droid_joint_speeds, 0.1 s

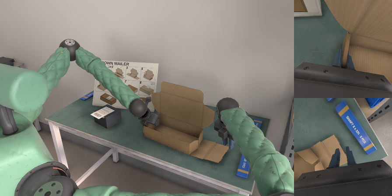R joints 103 55 -100 107 -94 79 -124, 805 -297 83, 24 2 -97, -7 -100 -3, 20. L joints 116 35 -125 124 56 -71 110, 740 116 28, 62 13 -77, 21 -98 0, 9. Torso joints 465. Camera -15 -739 770, 57 69 -45, 76 -65 -4

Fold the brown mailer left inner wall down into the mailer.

[-0.04, 0.09, -0.02, -0.01, 0.00, -0.19, -0.74, 0.82, 0.00, 0.00, 0.00, 0.00, 0.00, 0.00, 0.00, 0.94, -0.002]
